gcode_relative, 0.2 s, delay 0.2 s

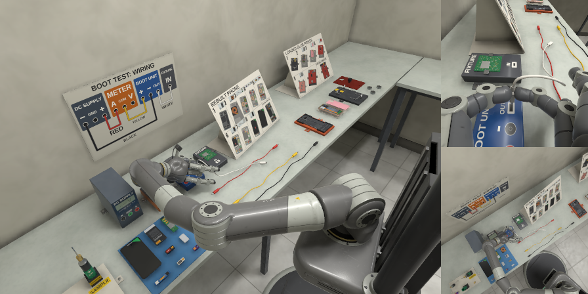R 664 -89 900, -23 -85 -47, -96 26 0, 1, tips 0 -16 157, 30 95 176, 0 9 159, -30 94 176. Base. Camera 84 592 1721, 43 -64 -63, -85 -52 -6

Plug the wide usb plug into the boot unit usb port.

G91 G1 X0.0 Y0.0 Z0.0 A0.0 B0.0 C0.0 S0.0
M100 (thumb) 0.0 -4.5 3.0
M100 (middle) 0.0 5.5 5.0
M100 (ring) 0.0 0.2 -0.1
